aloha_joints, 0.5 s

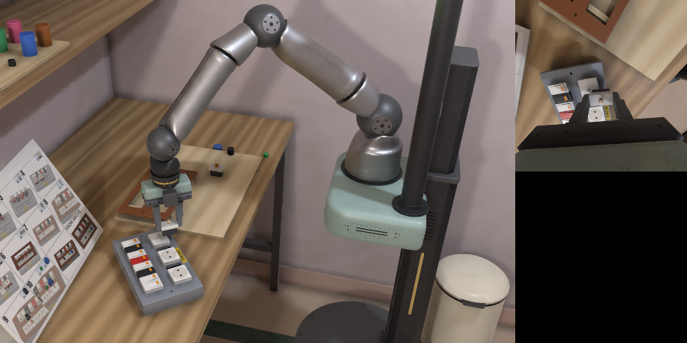R joints -12 48 32 94 -32 48 -68, 502 317 92, 0 0 -100, -81 -58 0, 41. Torso joints 529. Base. Camera 23 1431 996, 19 -83 -53, -97 -24 2
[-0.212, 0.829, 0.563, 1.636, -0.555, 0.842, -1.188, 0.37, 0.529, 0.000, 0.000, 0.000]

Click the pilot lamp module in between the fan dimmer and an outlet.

[-0.278, 0.900, 0.568, 1.541, -0.582, 0.875, -1.227, 0.28, 0.529, 0.000, 0.000, 0.000]
